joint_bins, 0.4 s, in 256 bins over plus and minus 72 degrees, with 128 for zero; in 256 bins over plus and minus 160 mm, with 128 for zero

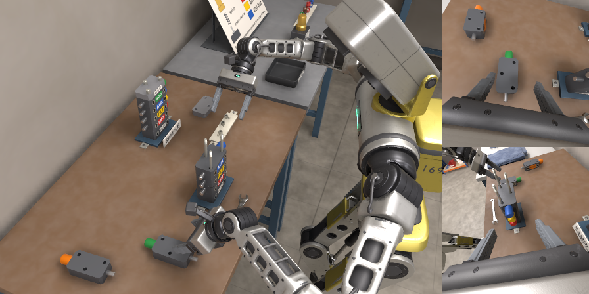R joints 54 55 -45 108 -76 66 -37, 458 -129 1040, 18 77 -62, 97 -22 0, 79. L joints 38 68 -48 121 -131 55 35, 488 257 943, 65 -21 -73, -31 -95 0, 79. Torso joints 424. Base. Camera 289 853 1856, 14 -71 -69, -98 -19 0

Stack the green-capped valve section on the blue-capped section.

128 128 128 128 128 128 128 183 127 125 128 130 117 138 143 183 128 128 128 128
